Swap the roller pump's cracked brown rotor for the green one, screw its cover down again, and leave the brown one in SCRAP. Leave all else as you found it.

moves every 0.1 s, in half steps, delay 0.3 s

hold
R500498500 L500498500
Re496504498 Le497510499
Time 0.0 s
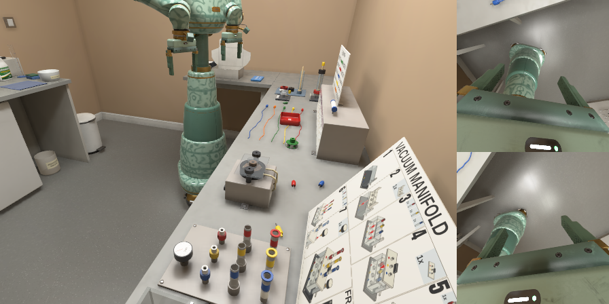C529 R452558517500600500430501429110e393471547 L502555601500600500429500429110e509504673

Re493508497 Le495516499
R499500503 L499502503
L498500501
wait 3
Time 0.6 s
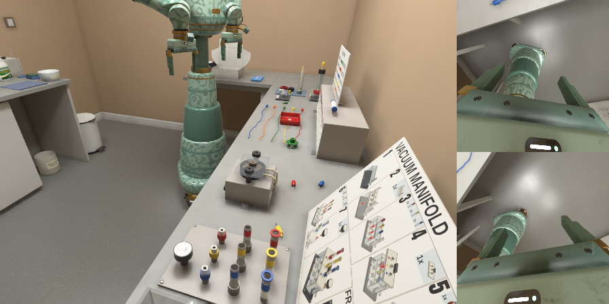C529 R452558518501600500430501429110e392472547 L502555601500600500429500430110e508506673

Le518504498
L500498500e535500495
Le533496496
hold
R500500500
hold
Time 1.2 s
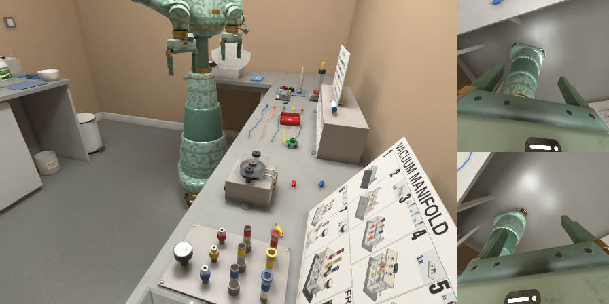C529 R452558518500600500430501429110e392473547 L502555601501600500429500429110e514506672

hold
hold
L501500502
B501498500
B503495500
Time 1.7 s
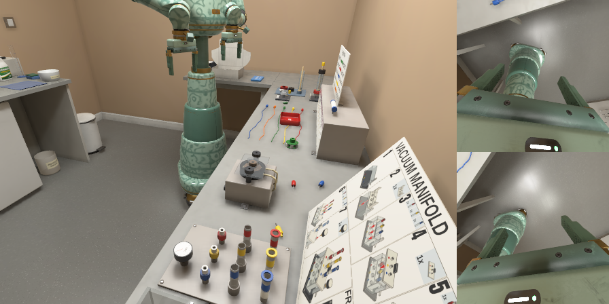C529 R452558518500600500430501429110e392473547 L502555601500600500429500429110e514506672

B506492500
B508489500
B510486500
B512483500
B514480499
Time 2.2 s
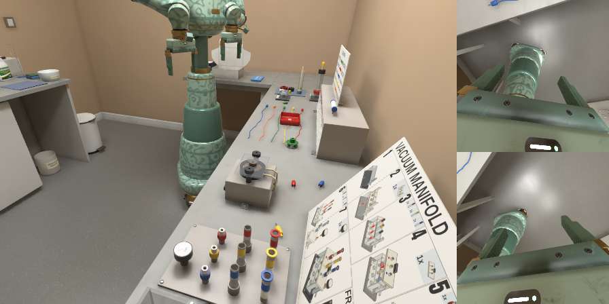C529 R451558514500600500430501429110e391473543 L501555597500600500429500429110e513506668

B515478499
B517475500
B520472500
B522470500
B523467500
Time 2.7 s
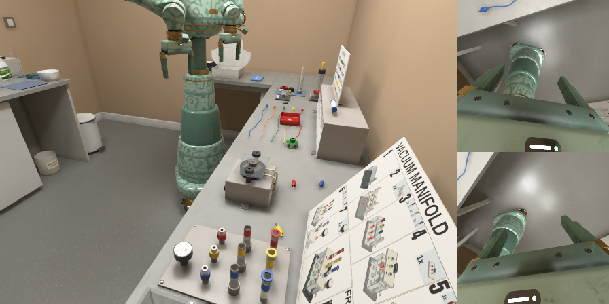C529 R448558498500600500430500429110e388473529 L499555581500600500429500430110e511506654

B524465499
B525463499
B527462500
B529460500
B529458499
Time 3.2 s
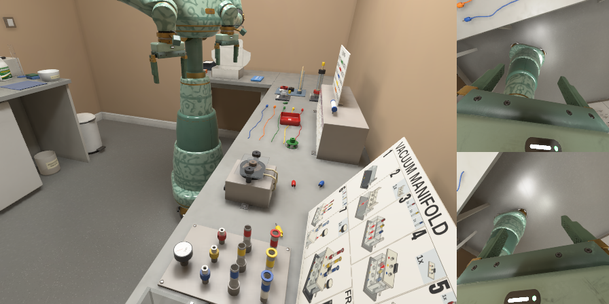C529 R444558477500600500430501429110e384473507 L495555560500600500429500430110e507506632

B530456499
B531455499
B532455499
B532455500
B532453500
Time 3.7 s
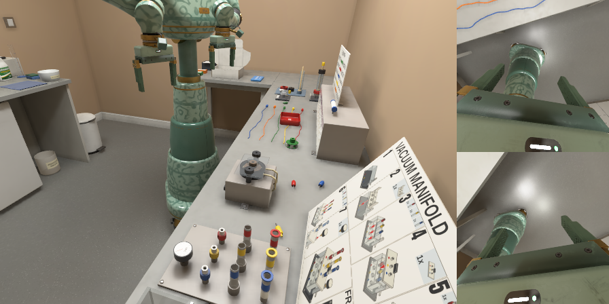C529 R439558449500600500429501429110e379473478 L490555532500600500429500430110e502506603

B533453499
B533453499
B533453500
B532453500
B532454499
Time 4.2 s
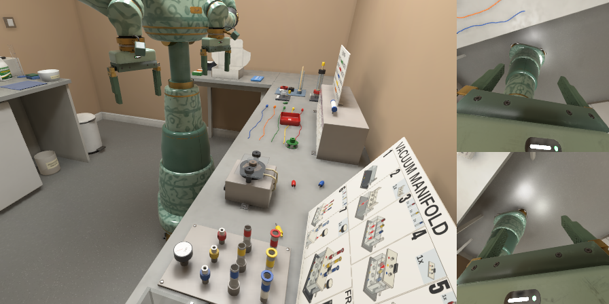C529 R432558414500600500429501429110e373473447 L483555497500600500429500430110e496506572

B532455499
B531456499
B530457500
B530458500
B529459499
